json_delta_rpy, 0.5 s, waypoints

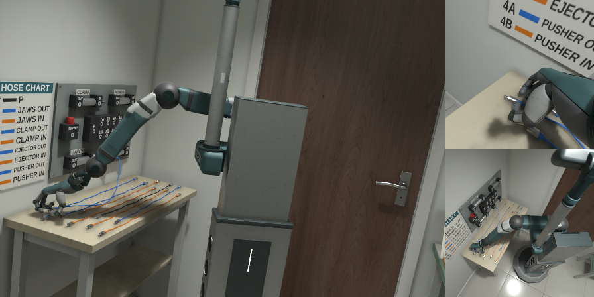R 1 702 14, -30 18 -94, 35 93 7, 11, tips 18 29 106, 18 65 108, 7 43 74. Base. Camera -1550 427 602, 97 -19 -18, -17 -97 15

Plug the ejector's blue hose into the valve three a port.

{"arm": {"position": {"x": -1.2, "y": 15.6, "z": -14.3}, "rotation": {"roll": 1.9, "pitch": 4.4, "yaw": -4.1}, "thumb": {"thumb_x": 0.2, "thumb_y": -0.9, "thumb_z": -0.4}, "index": {"index_x": -0.1, "index_y": -0.2, "index_z": -0.3}, "middle": {"middle_x": 0.0, "middle_y": 0.0, "middle_z": 0.2}}}
